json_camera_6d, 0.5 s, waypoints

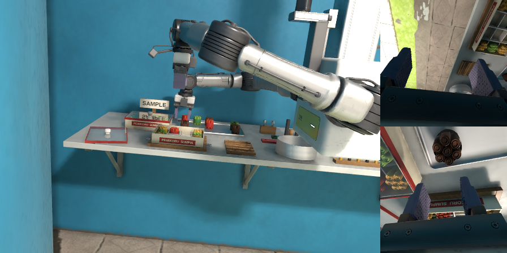R -38 -50 1512, -14 96 25, 99 15 -2, 51. L -33 -148 1067, -8 97 24, 4 -24 97, 94. Base. Camera 407, 8 -97 -24
{"right": {"position": [-0.038, -0.050, 1.512], "rotation": [0.053, -0.242, 0.969, 0.989, 0.148, -0.017], "gripper": 0.051}, "left": {"position": [-0.033, -0.148, 1.067], "rotation": [-0.996, -0.091, 0.022, 0.043, -0.242, 0.969], "gripper": 0.094}, "base": [0.000, 0.000, 0.000]}

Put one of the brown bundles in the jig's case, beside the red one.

{"right": {"position": [-0.025, -0.058, 1.558], "rotation": [0.053, -0.243, 0.969, 0.995, 0.094, -0.031], "gripper": 0.051}, "left": {"position": [-0.033, -0.148, 1.067], "rotation": [-0.996, -0.091, 0.022, 0.043, -0.241, 0.969], "gripper": 0.094}, "base": [0.000, 0.000, 0.000]}
